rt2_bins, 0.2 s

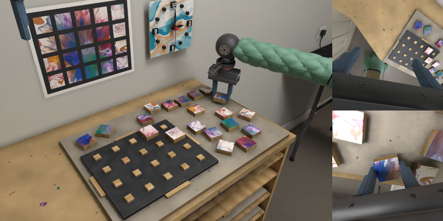R 697 -750 44, 0 -1 -100, 99 11 0, 47. L 872 -68 430, 0 0 -100, 0 -100 0, 110. Camera 334 146 611, 48 -68 -56, -81 -58 1

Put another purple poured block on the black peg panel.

0 127 141 145 129 128 136 160 128 128 128 128 128 128 0
